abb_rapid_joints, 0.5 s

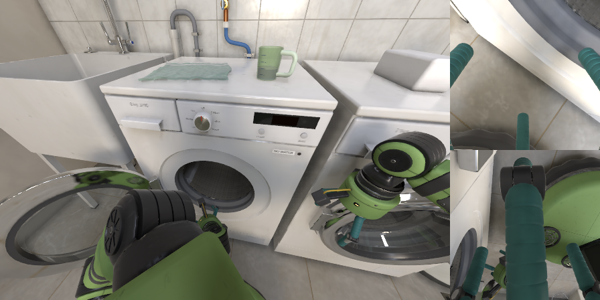R joints 91 4 -79 85 -90 101 -99, 445 59 583, 0 0 -100, 0 -100 0, 102. L joints -40 20 -9 136 -37 -102 -57, 197 383 344, 10 72 -69, 92 19 34, 102. Torso joints 291. Camera 98 71 971, 43 64 -63, 83 -56 0
T_ROB_R: MoveAbsJ [91.0,4.1,-79.3,84.9,-90.0,100.7,-99.0], vmax, fine, tool0;
T_ROB_R: g_MoveTo 101.9;
T_ROB_L: MoveAbsJ [-39.5,19.8,-9.0,136.5,-37.5,-101.6,-56.7], vmax, fine, tool0;
T_ROB_L: g_MoveTo 101.9;
Set_torso [291.1];

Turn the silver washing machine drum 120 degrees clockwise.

T_ROB_L: MoveAbsJ [-39.6,19.7,-9.1,136.5,-37.3,-101.6,-56.7], vmax, fine, tool0;
